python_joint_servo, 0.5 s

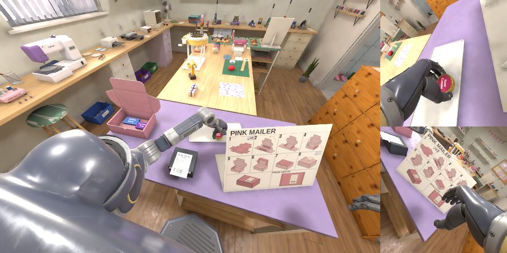R joints 102 74 -76 107 111 -74 -47, 378 -341 1011, 12 13 -98, 65 73 18, 60, tips 15 9 125, 21 84 126, 4 84 125, -13 85 121, -28 87 109. L joints 35 43 -59 77 36 -63 0, 595 149 822, 0 0 -100, -92 40 0, 51, tips 15 -13 125, 21 -79 125, 4 -80 125, -13 -73 122, -28 -90 109. Torso joints 571. Base. Head 32 48. Camera 100 41 1430, 56 36 -74, 53 -85 0
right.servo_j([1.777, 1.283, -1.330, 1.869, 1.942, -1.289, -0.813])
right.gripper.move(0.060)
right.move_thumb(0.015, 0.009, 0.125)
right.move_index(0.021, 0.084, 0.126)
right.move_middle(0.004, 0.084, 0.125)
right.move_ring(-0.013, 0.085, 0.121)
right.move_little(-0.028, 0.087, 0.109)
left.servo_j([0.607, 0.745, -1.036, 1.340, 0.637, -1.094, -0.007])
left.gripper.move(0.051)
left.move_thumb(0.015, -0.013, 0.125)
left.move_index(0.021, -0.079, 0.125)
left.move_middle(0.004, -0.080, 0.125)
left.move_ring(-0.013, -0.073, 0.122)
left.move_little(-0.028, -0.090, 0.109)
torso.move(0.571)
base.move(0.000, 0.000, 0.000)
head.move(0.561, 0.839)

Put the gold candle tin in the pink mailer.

right.move_little(-0.028, 0.086, 0.109)
left.servo_j([0.605, 0.772, -1.021, 1.376, 0.648, -1.146, 0.011])
left.gripper.move(0.036)
left.move_thumb(0.016, -0.024, 0.123)
left.move_index(0.021, -0.072, 0.124)
left.move_middle(0.004, -0.075, 0.125)
left.move_little(-0.027, -0.090, 0.109)
head.move(0.559, 0.839)
